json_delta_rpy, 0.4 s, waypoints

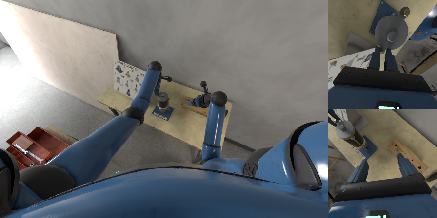R 524 -233 292, 56 22 -80, 40 -92 2, 80. L 644 4 241, 0 0 -100, -98 22 0, 17. Base. Camera 98 -5 922, 51 -4 -86, -7 -100 0

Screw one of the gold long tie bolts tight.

{"left": {"position": {"x": -0.3, "y": -0.1, "z": -0.2}, "rotation": {"roll": -0.2, "pitch": -0.4, "yaw": 37.6}, "grip": 0.00}, "base": {"forward": 0.1, "left": 0.0, "turn_left": 0.0}}
